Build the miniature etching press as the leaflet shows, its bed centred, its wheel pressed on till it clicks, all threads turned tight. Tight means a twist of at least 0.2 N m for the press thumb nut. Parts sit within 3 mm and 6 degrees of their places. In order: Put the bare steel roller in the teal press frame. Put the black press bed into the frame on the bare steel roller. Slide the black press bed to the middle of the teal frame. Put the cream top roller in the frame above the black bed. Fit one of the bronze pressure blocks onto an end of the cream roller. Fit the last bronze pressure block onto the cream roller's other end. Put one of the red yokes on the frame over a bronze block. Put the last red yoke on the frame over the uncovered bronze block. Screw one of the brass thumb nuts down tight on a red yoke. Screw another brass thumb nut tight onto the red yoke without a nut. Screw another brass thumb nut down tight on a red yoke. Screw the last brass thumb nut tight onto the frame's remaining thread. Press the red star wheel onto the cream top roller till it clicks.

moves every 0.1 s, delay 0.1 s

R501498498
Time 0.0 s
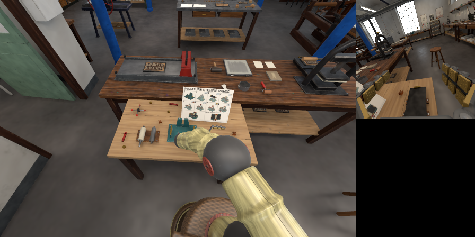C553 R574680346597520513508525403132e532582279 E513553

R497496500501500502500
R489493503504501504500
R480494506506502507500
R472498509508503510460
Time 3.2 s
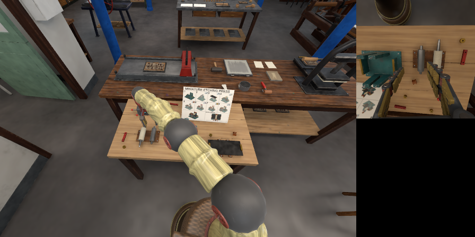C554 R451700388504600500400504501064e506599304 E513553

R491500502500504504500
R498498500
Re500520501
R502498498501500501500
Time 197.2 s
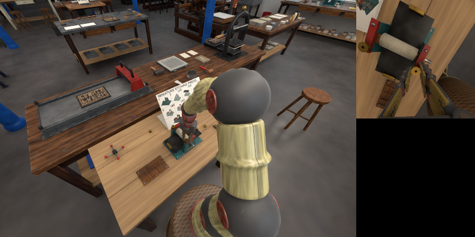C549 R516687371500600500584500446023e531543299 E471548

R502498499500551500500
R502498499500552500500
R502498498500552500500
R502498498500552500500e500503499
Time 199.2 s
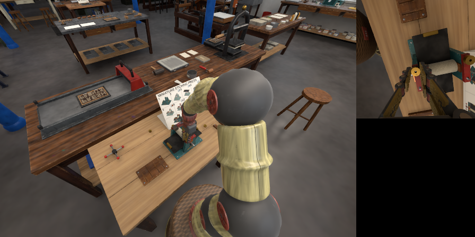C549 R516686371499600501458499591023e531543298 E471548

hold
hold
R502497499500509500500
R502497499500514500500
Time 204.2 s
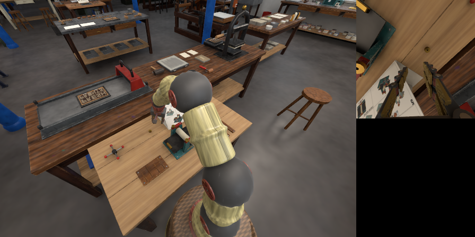C549 R462692411487596524401485506043e508559322 E471548

R474524502490487493500
R475523501490488493500
R476520501490488494500
R479517500491490495500
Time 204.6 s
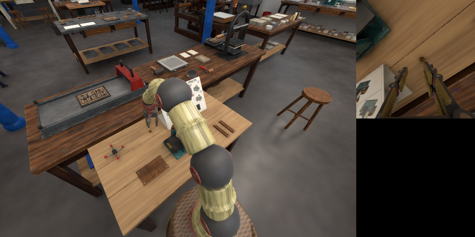C549 R451703412496600507401496489043e498572334 E471548

R485512499494493496500
R491508498496495498500
R497503499498497499500
hold
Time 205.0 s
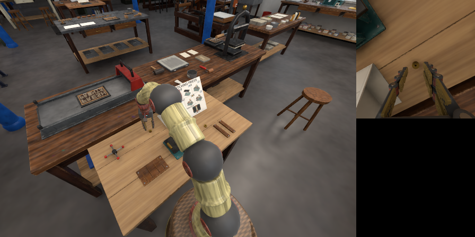C549 R446708412500600500402500480043e493579338 E471548

R501497500
hold
hold
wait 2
R502498500
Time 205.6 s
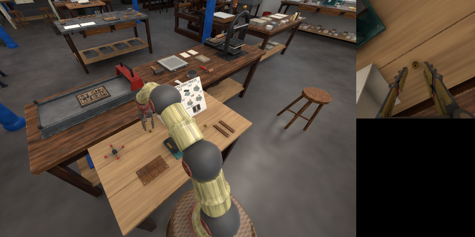C549 R446707412500600500402500480043e492579338 E471548

hold
hold
hold
R502503499500496501500
R502508499500492501500
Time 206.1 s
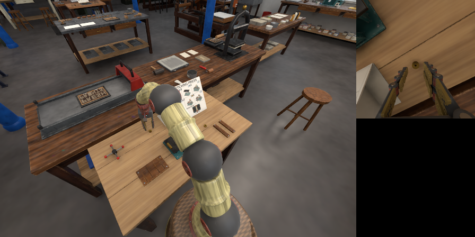C549 R446708412500600500402500478043e493579338 E471548

R502515499500491500500
R501519500500491500500
R501520499
R501515499
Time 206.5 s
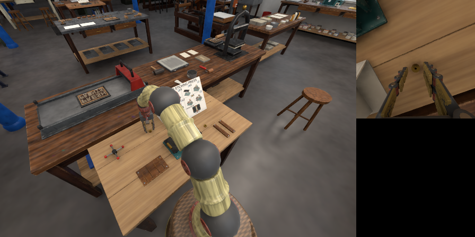C549 R446716412500600499406500467043e491584341 E471548

R502508499
hold
hold
hold
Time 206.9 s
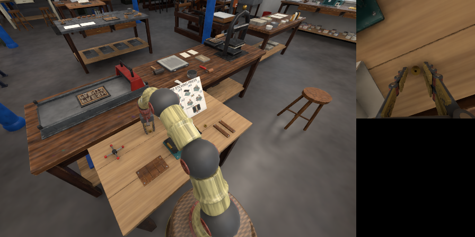C549 R446719412500600500406500467043e491585341 E471548

R501498499500499500460
R501498499500499500460
R501498500500500500460
hold
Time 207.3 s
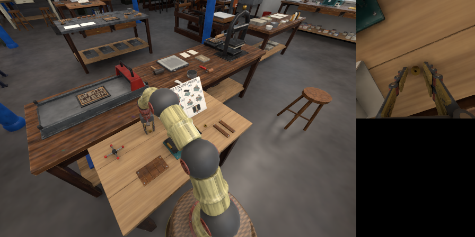C549 R446719412500600500406500466043e491585341 E471548

hold
R501498499500500500460
hold
hold
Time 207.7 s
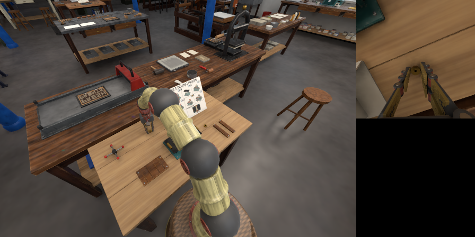C549 R446719412500600500406500467024e491585341 E471548

hold
hold
hold
hold
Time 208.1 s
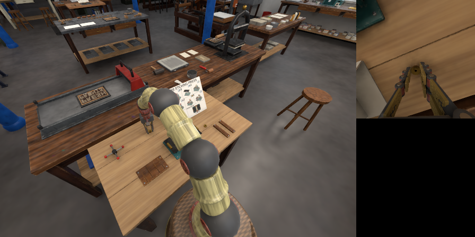C549 R446719412500600500406500467023e491585341 E471548

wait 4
R502498499
hold
hold
hold
R504489499
R508478499501498501500
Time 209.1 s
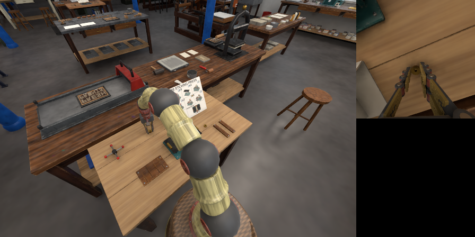C549 R446718411500600499406500467023e491584341 E471548

R518468498501495501500
R529464497500492500500
R536463497499490500500
R541464497499488499500
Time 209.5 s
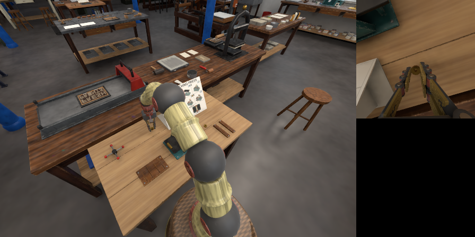C549 R455705411499600501409499458023e500572336 E471548

R543465497499487499500
R543465497500487500500
R543464497500488500500
R544465496500488499500
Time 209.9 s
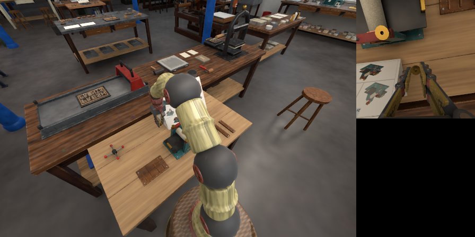C549 R473691410498600501419499442023e511561329 E471548

R546470496500486499500
R548477496499485499500
R548489497499486499500
R543499497500488499500
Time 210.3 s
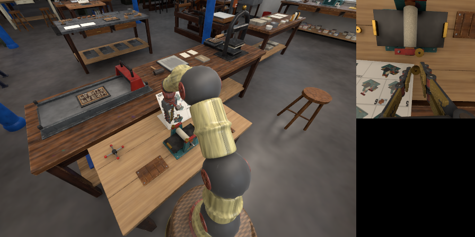C549 R492679409499600500432499427023e521554324 E471548

R532505497500491499500
R521506497500494499500
R510504498500496500500
hold
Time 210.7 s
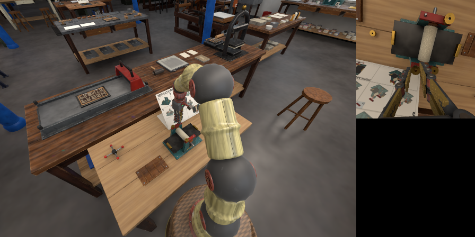C549 R505682408499600500442499419023e525554323 E471548

R500498499
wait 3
R500499499
R499499498
hold
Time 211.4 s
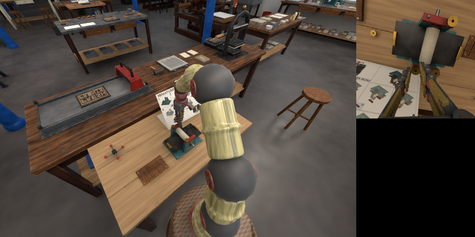C549 R505682408499600500442499418023e525554323 E471548

hold
hold
R500500500501500499500
R499503500
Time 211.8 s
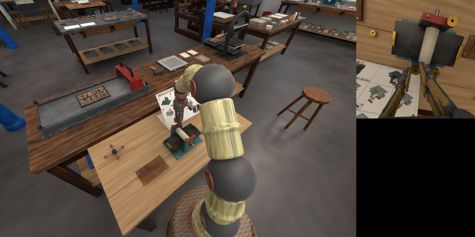C549 R505683408499600500442500418023e524554323 E471548

R499504499500500499500
R500504499
hold
hold
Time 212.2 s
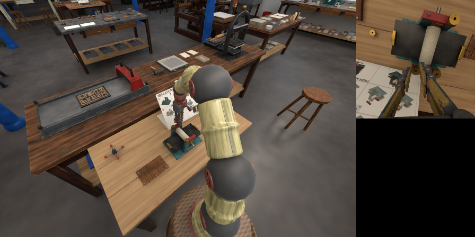C549 R504685408500600500442501418023e524555324 E471548

R501500499501523500500
R501500499501545500500
R501500499500553500500
R501500499500553500500
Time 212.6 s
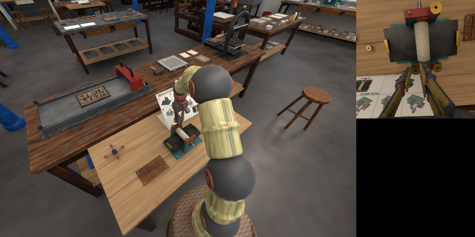C549 R505685408500600500409501458023e524555325 E471548

R501500499501553500500
R501500499501554500500
R501500499500554500500
R501500499500553500500
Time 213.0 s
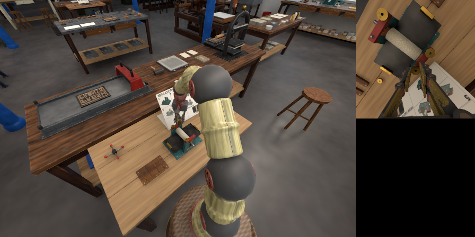C549 R505685408500600500407500536023e524555325 E471548

R501500498501553500500
R501500498501554500500
R501500498500554500500
R500500498500554500500
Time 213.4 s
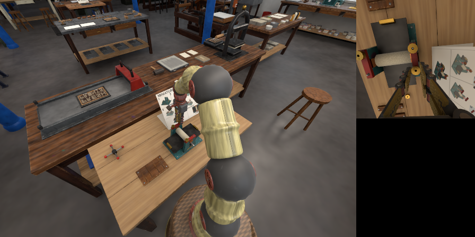C549 R505685408500600500461500592023e524555324 E471548

R500500498501554500500
R500500498501553500500
R500500499500553500500
R500500499500554500500
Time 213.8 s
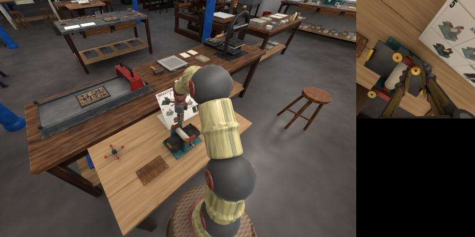C549 R504685408500600500539500592023e524555324 E471548

R500500499501554500500
R500500499501550500510
R500500499500531500500
R501500499500511500500
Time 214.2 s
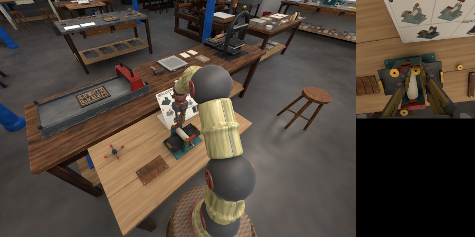C549 R504685408500600500587500549023e524555325 E471548

hold
hold
hold
R500498498500497500500
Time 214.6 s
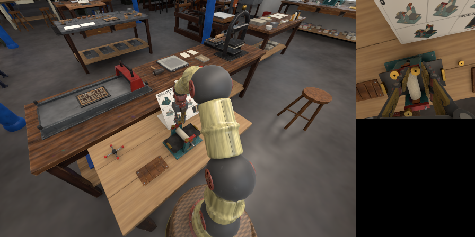C549 R505685408500600500588500547033e524555324 E471548

R500498498500478500500
R500498499500457500500
R500498499500447500500
R501499499500445500500
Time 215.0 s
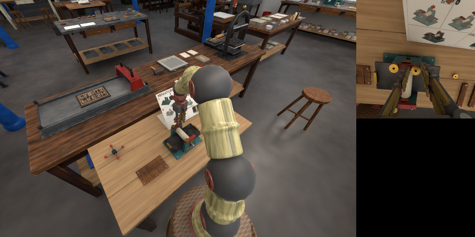C549 R504685408500600500552500586033e524555324 E471548

R501499499500445500500
R501498499500446500500
R500498499500446500500
R500498499500445500500
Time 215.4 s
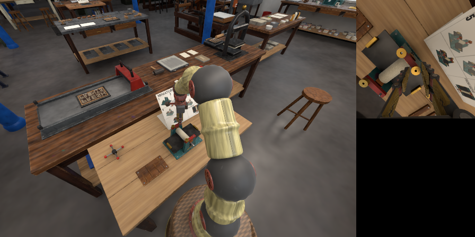C549 R505685408500600501472499596033e524555324 E471548

R500498499500445500500
R501498499500446500500
R501499499500446500500
R500499500500446500500
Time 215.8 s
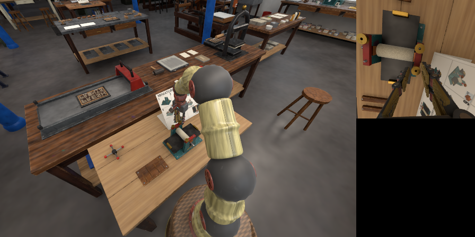C549 R505685408500600501411500545033e524555324 E471548

R500499500500445500500
R500498499500445500500
R500498499500446499500
R500498499500446499500
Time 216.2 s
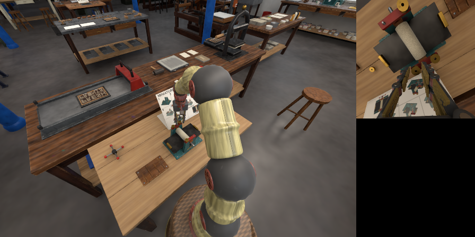C549 R505685408500600501406501465033e524555324 E471548

R500498499500445500500
R500498499500445500500
R500498499500446500500
R499499499500446500500
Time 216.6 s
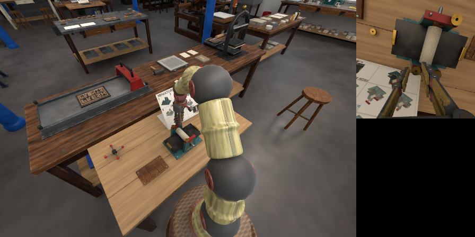C549 R504685408500600501462501408033e524555324 E471548

R500499499500446500500
R500499498500445500500
R500498498500445500500
R500498498500446499500
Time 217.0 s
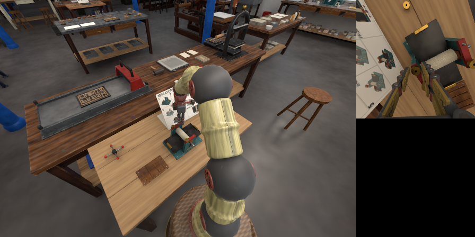C549 R504685408500600501542501409033e524555324 E471548

R500498498500446499500
R500498498500445500500
R501498499500445500500
R501499499500450500500
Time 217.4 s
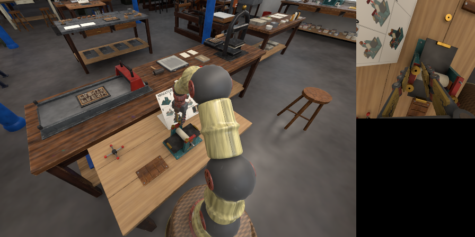C549 R504685408501600501595500469033e524555324 E471548

R500499499500469500500
R500498499500489500500
R500498499500498500500
R500498498500500500467
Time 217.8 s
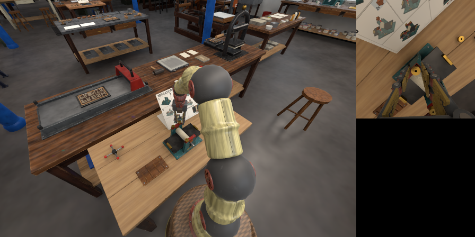C549 R504685408501600501600500497033e524555324 E471548

hold
hold
R501499499
hold
hold
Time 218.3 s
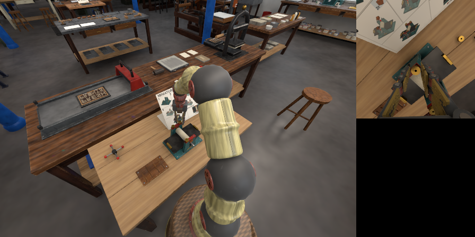C549 R504685408501600501600500497024e524555324 E471548

hold
R500498499
hold
hold
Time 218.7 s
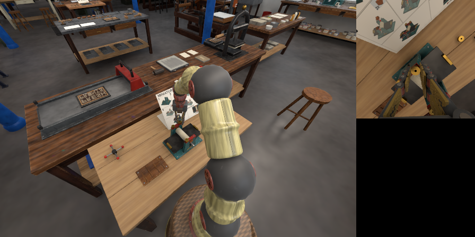C549 R504685408501600501600499497023e524555324 E471548

hold
hold
R500498499500523500500
R500498499500546500500
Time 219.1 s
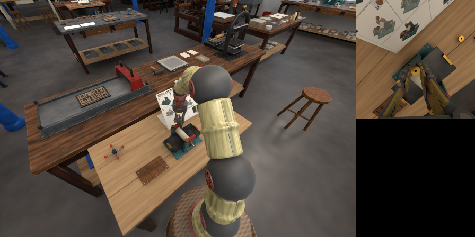C549 R504685408501600501599500483023e524555324 E471548

R500498500500554500500
R500498500501554500500
R500498500501554500500
R500498500500554500500
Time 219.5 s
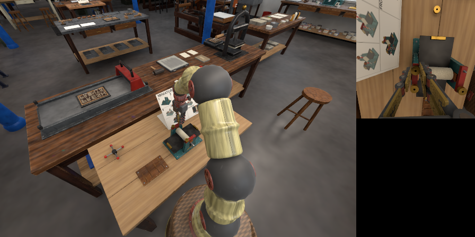C549 R504685408501600501556500417023e524555325 E471548

R501498500500555500500
R501498500501555500500
R501498500501555500500
R501498500501554500500
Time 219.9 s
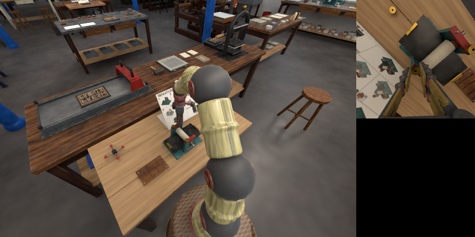C549 R504685408501600500476500403023e524555325 E471548

R501498499501554500500
R502498499501555500500
R502498499501555500500
R502498499501555500500
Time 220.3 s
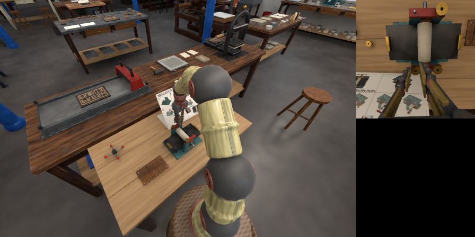C549 R505685408500600500413501451023e524555325 E471548

R502498498501554500500
R501498498500554500500
R501498498500555500500
R501498498500555500500
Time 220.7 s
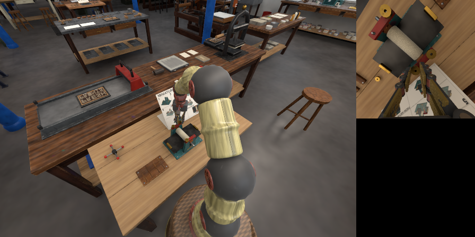C549 R505685408500600500405500531023e524555324 E471548

R501498498500554500500
R501498498501554500500
R501498498501555500500
R500498498500555500500
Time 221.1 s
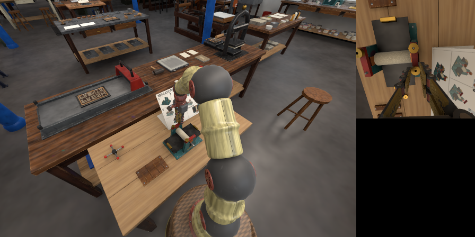C549 R505686408500600501458499591023e524555324 E471548

R500498498500555500500
R500498498500554500500
R500498498500554500500
R500498498501555500500
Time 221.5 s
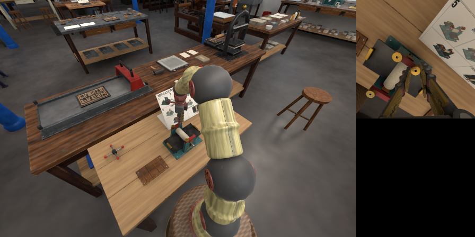C549 R505686408500600500537500593023e524555324 E471548

R500498498501555500500
R500498499500551500510
R500498499500532500500
hold
